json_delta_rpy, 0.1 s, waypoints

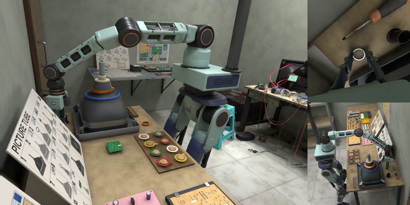R 672 -122 16, 0 1 -100, -37 -93 -1, 43. Base. Camera 674 794 480, -44 -83 -34, -89 45 6

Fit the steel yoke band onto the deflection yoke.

{"arm": {"position": {"x": 0.0, "y": 0.0, "z": 6.0}, "rotation": {"roll": 0.0, "pitch": 0.4, "yaw": 0.2}, "grip": 0.23}, "base": {"forward": -0.3, "left": 0.0, "turn_left": 0.0}}
